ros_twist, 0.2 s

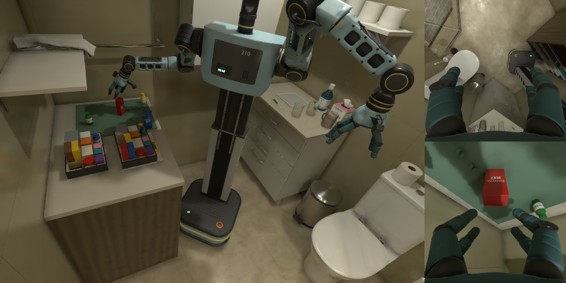R 39 -697 158, 9 -46 -88, 98 18 0, 57, tips 18 -37 131, 19 36 131, -19 36 131, -19 -37 131. L 325 464 461, 0 0 -100, 0 -100 0, 112, tips 19 66 131, 19 -66 131, -19 -66 131, -19 66 131. Base. Camera 1005 190 863, -75 -19 -64, -35 93 13

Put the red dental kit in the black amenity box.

right_twist: {linear: {x: 0.001, y: 0.001, z: -0.072}, angular: {x: 0.00, y: 0.00, z: 0.00}}
right_gripper: {position: 0.057}
right_thumb: {thumb_x: 0.000, thumb_y: 0.000, thumb_z: 0.000}
right_index: {index_x: 0.000, index_y: 0.000, index_z: 0.000}
right_middle: {middle_x: 0.000, middle_y: 0.000, middle_z: 0.000}
right_ring: {ring_x: 0.000, ring_y: 0.000, ring_z: 0.000}
left_twist: {linear: {x: 0.000, y: 0.000, z: 0.000}, angular: {x: 0.00, y: 0.00, z: 0.00}}
left_gripper: {position: 0.112}
left_thumb: {thumb_x: 0.000, thumb_y: 0.000, thumb_z: 0.000}
left_index: {index_x: 0.000, index_y: 0.000, index_z: 0.000}
left_middle: {middle_x: 0.000, middle_y: 0.000, middle_z: 0.000}
left_ring: {ring_x: 0.000, ring_y: 0.000, ring_z: 0.000}
cmd_vel: {linear: {x: 0.000, y: 0.000}, angular: {z: 0.00}}
